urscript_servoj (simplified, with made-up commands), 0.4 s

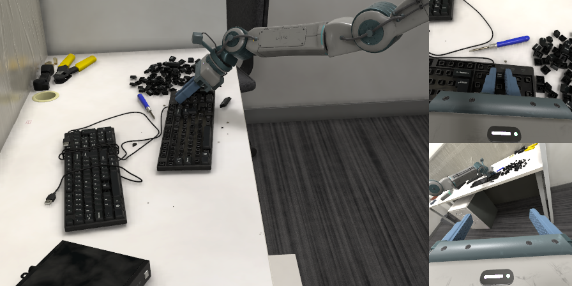R joints 2 50 101 -65 60 -44, 548 -344 952, 43 85 -30, 76 -52 -39, 110. L joints 53 6 26 -32 -40 -131, 889 399 781, 62 43 -66, 57 -82 0, 16. Torso joints 736. Camera -179 1708 1519, 53 -71 -46, -82 -58 -4
right: servoj([0.0332, 0.8790, 1.7567, -1.1308, 1.0480, -0.7766])
right: rq_move(0)
left: servoj([0.9325, 0.0966, 0.4473, -0.5515, -0.6982, -2.2929])
left: rq_move(217)
set_torso([0.736])

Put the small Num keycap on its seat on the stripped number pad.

right: servoj([0.0328, 0.8793, 1.7579, -1.1312, 1.0473, -0.7760])
left: servoj([0.9252, 0.0995, 0.4632, -0.5418, -0.7042, -2.3028])
left: rq_move(225)
